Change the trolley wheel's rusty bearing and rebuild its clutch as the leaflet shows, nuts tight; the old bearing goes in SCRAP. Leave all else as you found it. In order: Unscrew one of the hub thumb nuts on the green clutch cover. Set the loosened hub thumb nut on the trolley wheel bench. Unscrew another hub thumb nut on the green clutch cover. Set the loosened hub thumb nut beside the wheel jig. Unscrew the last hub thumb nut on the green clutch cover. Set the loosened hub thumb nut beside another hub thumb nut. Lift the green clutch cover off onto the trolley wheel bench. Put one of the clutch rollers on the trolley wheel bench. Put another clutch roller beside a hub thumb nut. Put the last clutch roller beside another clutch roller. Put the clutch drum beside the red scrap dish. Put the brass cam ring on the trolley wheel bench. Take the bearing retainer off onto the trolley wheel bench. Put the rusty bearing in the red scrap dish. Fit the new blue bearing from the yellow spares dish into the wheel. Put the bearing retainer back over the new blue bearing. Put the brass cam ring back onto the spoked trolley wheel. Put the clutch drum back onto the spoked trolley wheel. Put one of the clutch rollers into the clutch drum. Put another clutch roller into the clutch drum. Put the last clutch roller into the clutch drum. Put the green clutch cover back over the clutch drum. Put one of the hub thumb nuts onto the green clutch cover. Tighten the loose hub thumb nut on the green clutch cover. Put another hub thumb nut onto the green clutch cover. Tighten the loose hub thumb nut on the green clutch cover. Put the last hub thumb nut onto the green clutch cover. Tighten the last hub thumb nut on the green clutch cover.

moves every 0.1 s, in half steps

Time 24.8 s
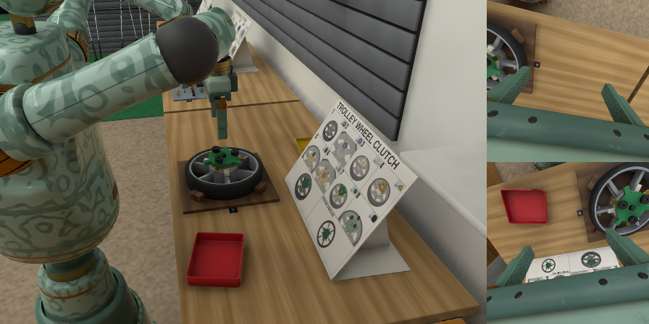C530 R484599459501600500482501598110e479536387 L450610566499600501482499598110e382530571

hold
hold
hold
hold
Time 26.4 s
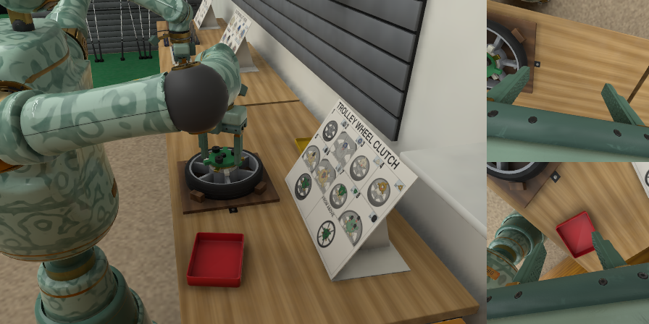C530 R486614444500600500590500457063e483548373 L450609566500600500482500598110e383528571

R502526473498614499500
R502526473498616499493
R502524473500616500500
R502526473500616500493
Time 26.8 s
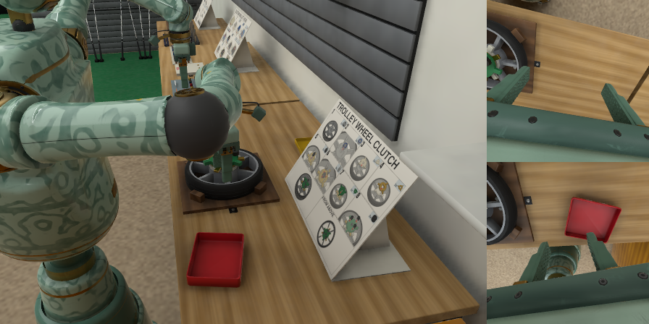C530 R487619438500600500526500403049e483555367 L450609566500600500482500598110e383528571

R502526473500614500500
R502526473499614502493
R500526472499616502500
R500526472498614499494
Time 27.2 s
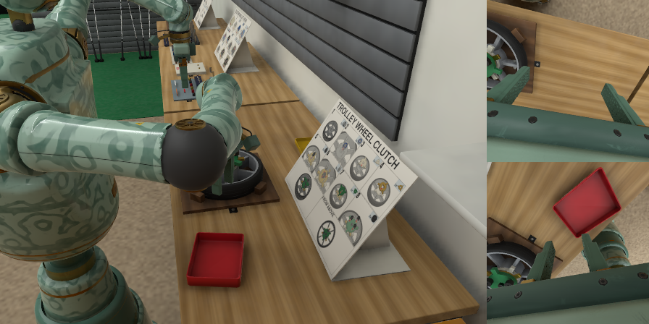C530 R487625433500600500444500417036e482563361 L450609566500600500482500598110e383528571

R501524475498606499500
R502520479500590500500
R500516483500568500500
R500510489500544500500
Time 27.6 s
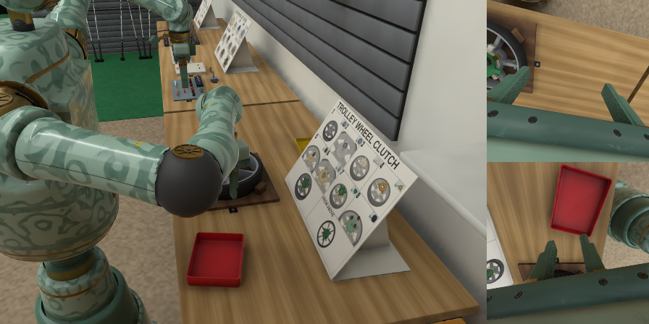C530 R487629429501600500407501463036e481570356 L450609566500600500482500598110e383528571

R500504496500522500500
R499502497500508500497
R498500499500500500497
R500498500
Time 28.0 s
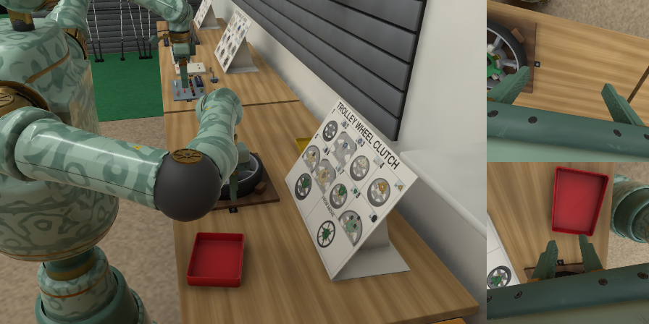C530 R487630428501600500405501469033e480571355 L450609566500600500482499598110e383528571

hold
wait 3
L497502501498502499500
L494506504496508499500
L490510504494516498500
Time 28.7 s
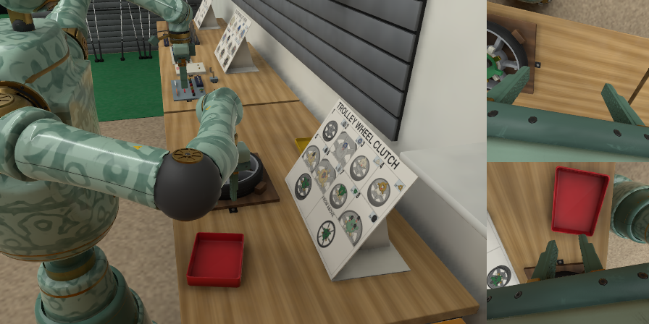C530 R488630428501600500405501469033e480571356 L450610567500600499484501599110e382529571

L488516502493524495500e478526511
L487522499490532494500e475534514
L489528496488538493500e474550518
L492536488487546490500
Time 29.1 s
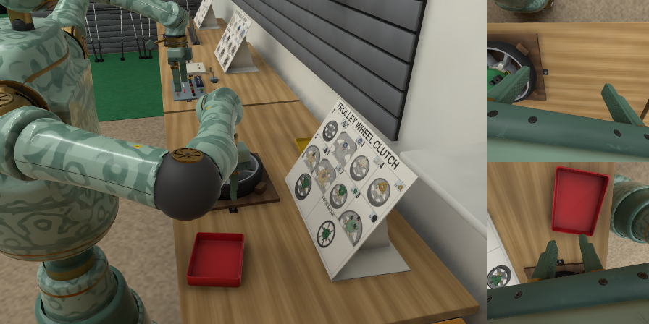C530 R488630428501600501405501469033e480571356 L447615567503600491507508599110e377537574

L496544477484556487500e480568518
L503548465482564484500e486578518
L513550451484574481500e500586517
L522548438484582476500e514590514
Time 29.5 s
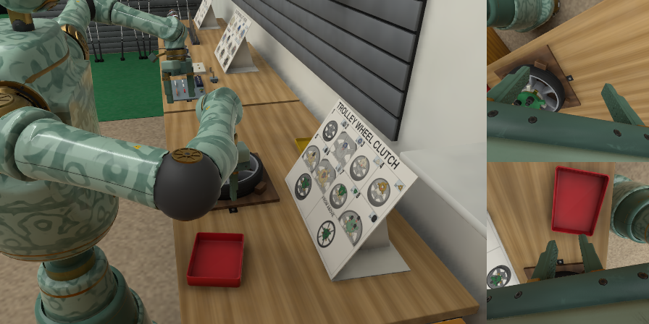C530 R488630428501600501405501469033e480571356 L448625560506597476553517583110e375553578

L533546423483590472500
L541542409485598466500e547586506
L547534398489606461500e560578500
L552522391493610458500e578566494
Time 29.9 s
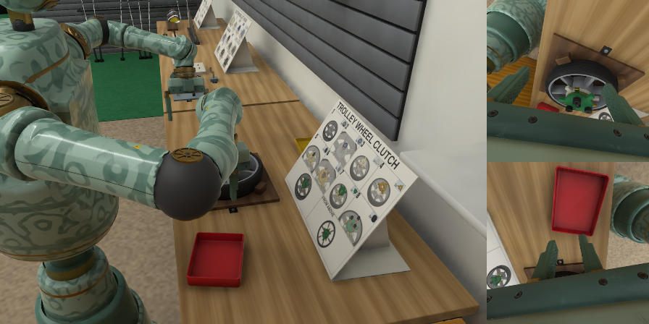C530 R488630428501600500405501469033e480571356 L456635541505592461597505523110e384572579

L549514386495614457500e591550489
L547504387499618454500e600536481
L545498391503620454500e604522477
L538492399507618455500e604506470
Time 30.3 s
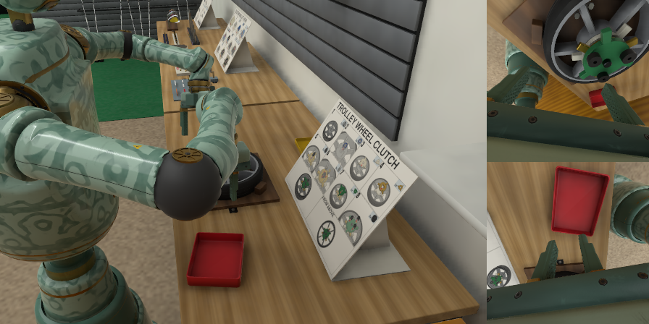C530 R488630428501600500405501469033e480571356 L467637516497591458576475441110e406581575

L531488411511616457500e602490465
L526486422514614460500e596474463
L523486436516606465500e589462460
L521486452518600471500e578454460
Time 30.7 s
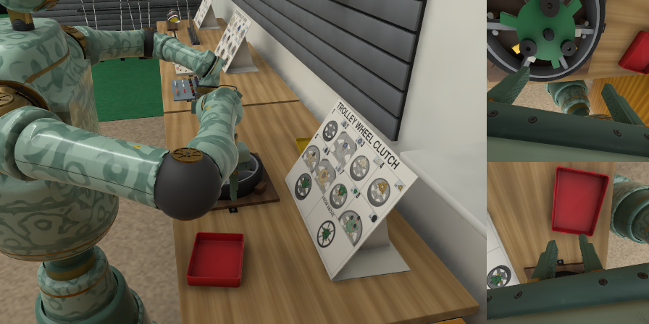C530 R488630428501600500405501469033e480571356 L473634499493595471498471404110e427576567

L518488464520590476500e567452460
L517488474521580478500e556452462
L513486484520570482500e544454466
L510488491518558488500e533460470
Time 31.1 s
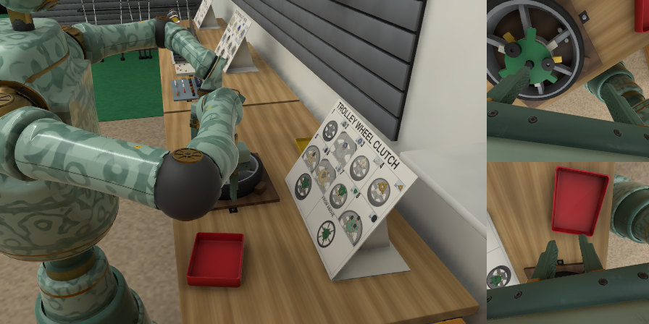C530 R488630428501600500405501469033e480571356 L477632493496599489438490422110e439566559

L510490496516546491500e528466472
L508492497513532494500e518474481
L505494498508520497500e511484487
hold
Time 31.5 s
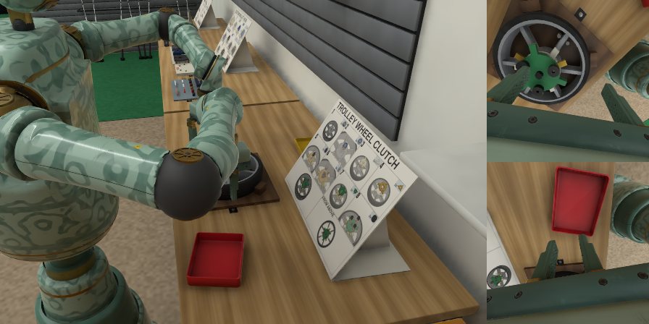C530 R488630428501600500405501469033e480571356 L479630492500600500419500441110e443560554

hold
L497498501500500500500
hold
L500500500
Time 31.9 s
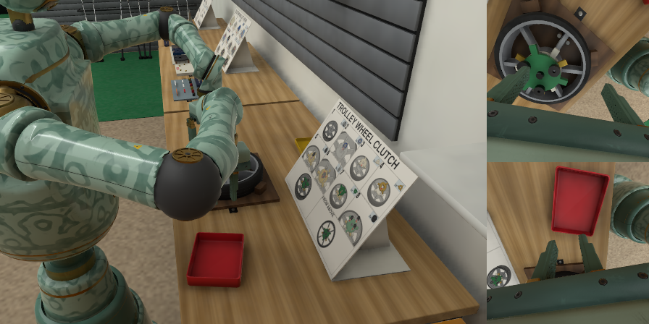C530 R488630428501600500405501469033e480571356 L478630492500600500419500442110e443560554

hold
B500501499
B501508493
B504521483
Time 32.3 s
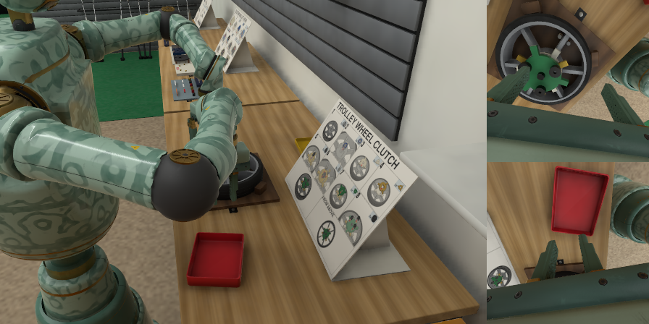C530 R487630428501600501405501470033e479571356 L479630493500600500418500443110e444560555

B507534473
B509545464
B510551459
B511554456
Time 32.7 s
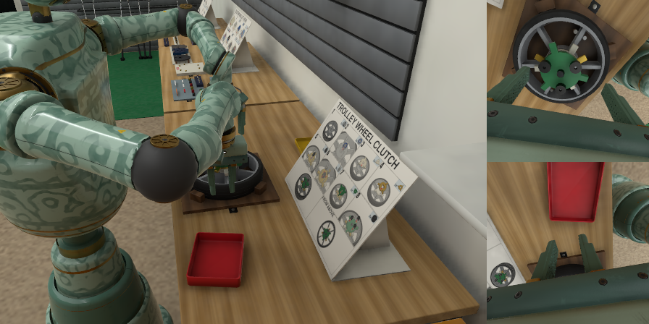C530 R486630438501600500402501481033e471571365 L485630503500600500412500452110e456560566

B511553456
R500500500 B509548461
B507539469
L497498497 B505526479
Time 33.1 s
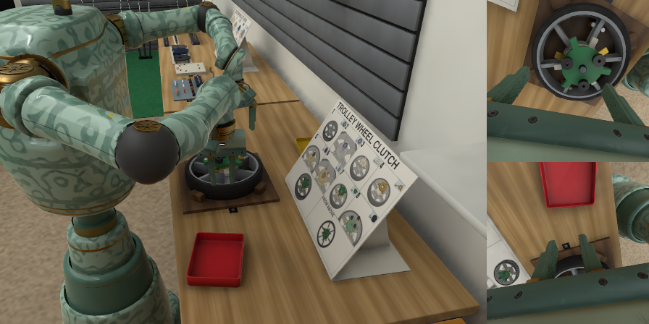C530 R486630447501600500400501491033e463571376 L492630511500600500408500462110e471560578

B502513490
hold
hold
hold
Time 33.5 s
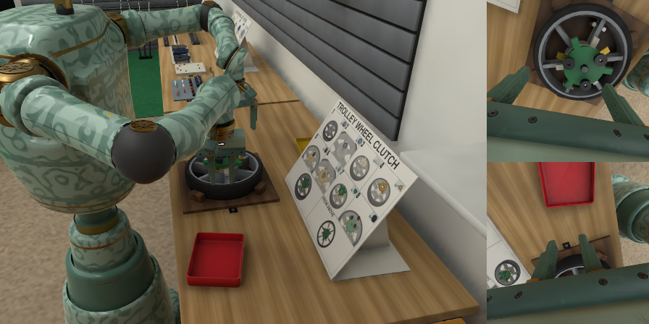C530 R486630447501600500400501492033e462571378 L493630511500600500407500462110e473560580

hold
hold
hold
L498522495500520500460
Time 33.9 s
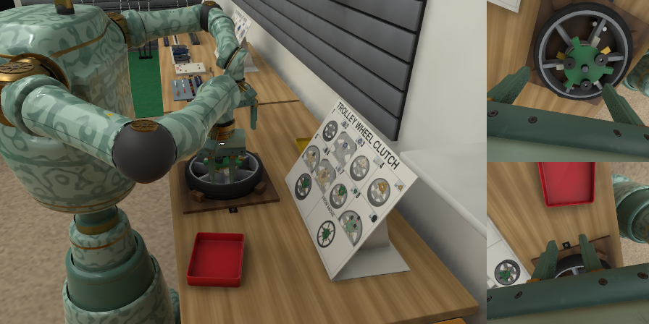C530 R486630447501600500400501492033e462571378 L493631511500600500407500464110e473560580

L499548491500540500460
L501562492500544500460
L500562494501540498463
L500548496501524498500
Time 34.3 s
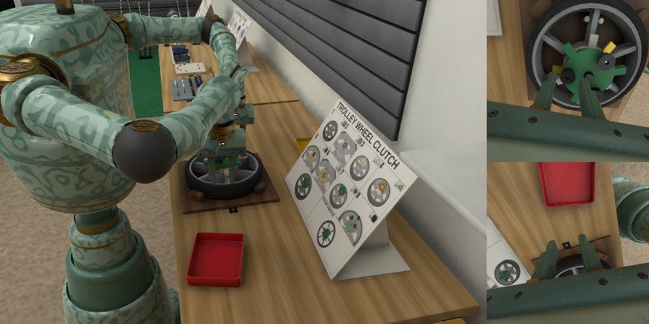C530 R486630447501600500400501492033e462571378 L493644510500600500400500494034e474570577

L498530499
hold
hold
L498500499
hold
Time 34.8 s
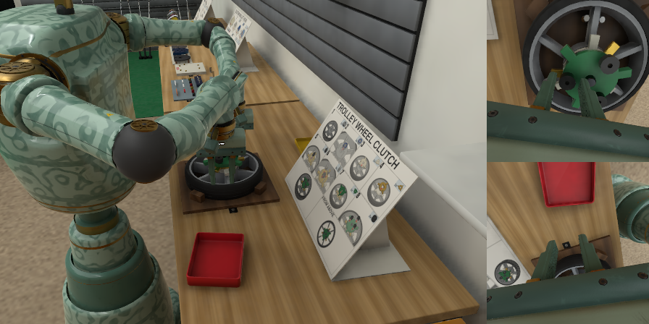C530 R486630447501600500400501492033e462571378 L493646510500600500400500494034e474573577

L500500500500500500466
hold
hold
hold
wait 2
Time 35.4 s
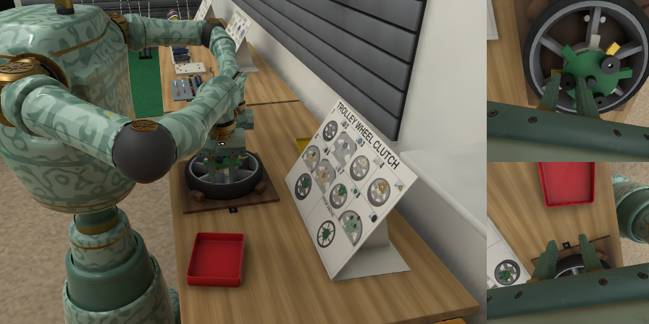C530 R486630447501600500400501492033e462571378 L493646510500600500400500494023e474573577

L498498499500456500500
L498498499497410501500
L498498499498392499500
L498498499500390500500
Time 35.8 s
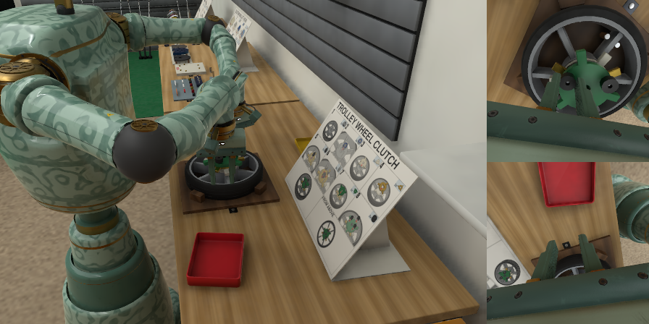C530 R486630447501600500400501492033e462571378 L493646510501600500416500445023e474571577

L498498499499390502500e505476493
L496498499499392502500
L496498499499392502500
L496498499499390502500
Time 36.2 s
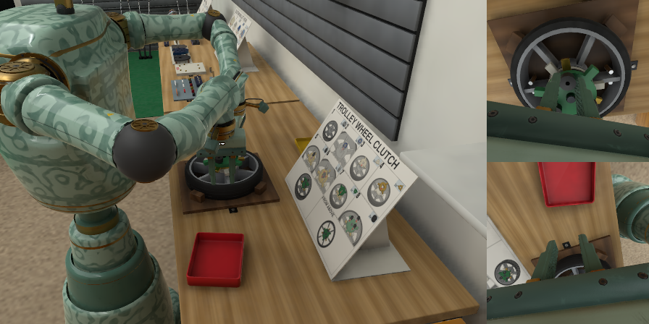C530 R486630447501600500400501492033e462571378 L493646510500600501492501400023e475566575

L496498499498390499500
L496498499498390499500
L496498499497392501500
L496498499497392501500
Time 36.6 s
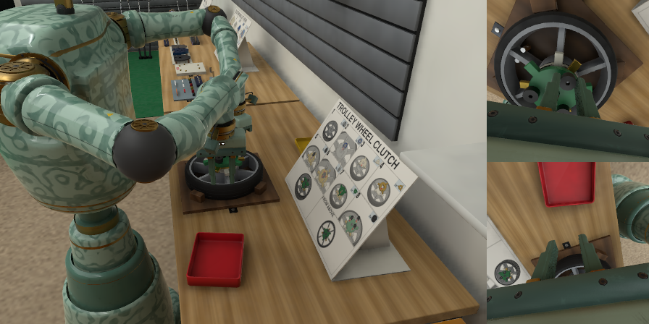C530 R486630447501600500400501492033e462571378 L493646510500600500567500426023e476563574

L496498499500390500500
L497498497500390500500e504476489
L497498497500392500500
L497500497498392499500
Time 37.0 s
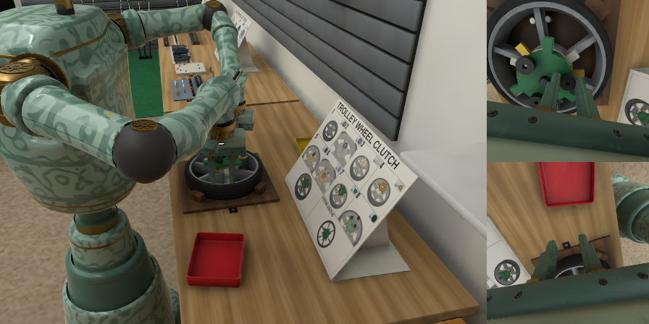C530 R486630447501600500400501492033e462571378 L493646510500600501600500498023e477559572

L497500497498390499500
L497500497498390499500
L497500497500392500500
L499500497500392500500e503472482
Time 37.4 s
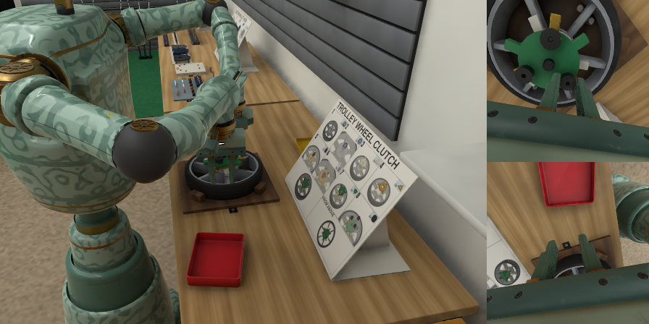C530 R486630447501600500400501492033e462571378 L493646510500600501570500571023e477555570

L499500497500392500500
L499500497498392499500e500498500
L498500499498390499500
L498500499498392499500e500498500
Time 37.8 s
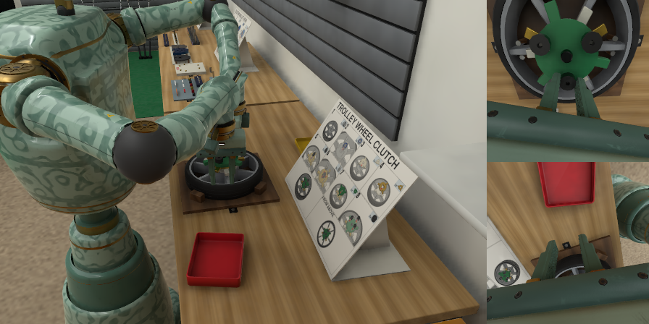C530 R486630447501600500400501492033e462571378 L493646510500600501497499600023e477551568

L498500499498390499500e499502502
L498500499498390499500
L498500499498390499500
L498500499498400499510
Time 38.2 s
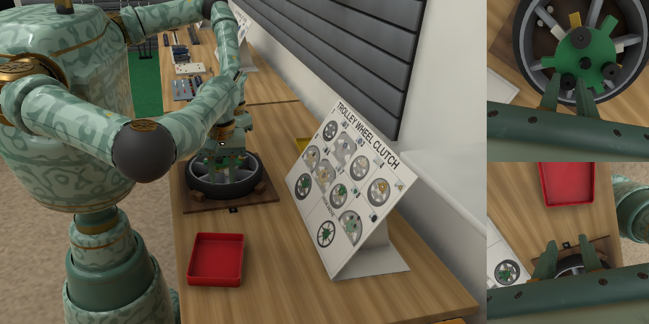C530 R486630447501600500400501492033e462571378 L493646510500600500425500566026e477550567

L497500501500442500507
L499498502500496500500
L500498500498550499500
L501498498498590499500
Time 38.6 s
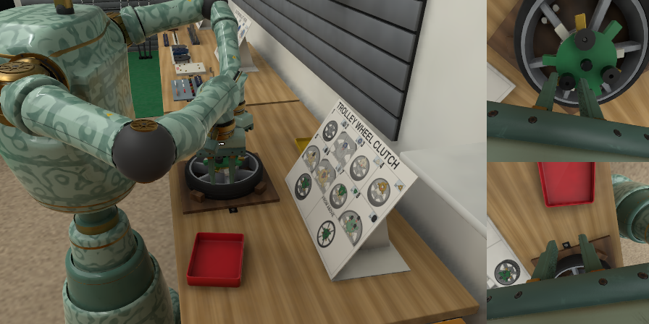C530 R486630447501600500400501492033e462571378 L493646510500600500432500573030e477549567

L500500500500608500500
L500498500500610500500
L498500499500610500500
L500500500501610498500
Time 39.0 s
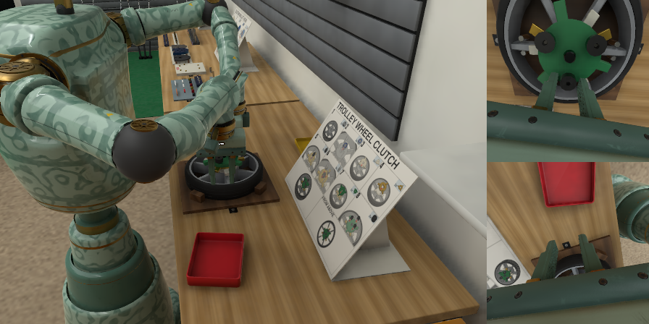C530 R486630447501600500400501492033e462571378 L493646510500600500507500600030e477554570

L500500500501610498500
L500498500500610500500
L500498500502610501500
L498500499502610501500
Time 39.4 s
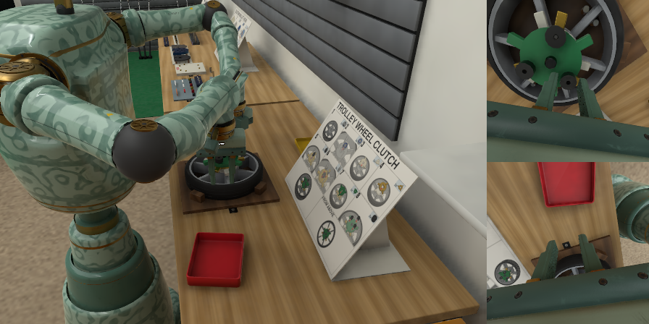C530 R486630447501600500400501492033e462571378 L493646510500600500578500563030e476559573

L498500499500610500500
L498500499500610500500
L499498502500610500500
L499500502500610500500
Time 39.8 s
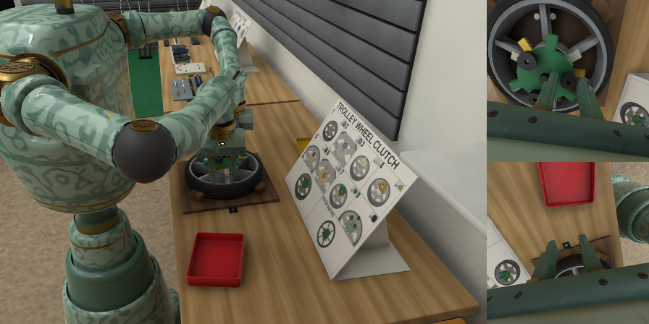C530 R486630447501600500400501492033e462571378 L493646510500600500599500486030e476563574

L500500500500610500500
L500500500501610498500
L498498499501610498500
L498498499500610500500
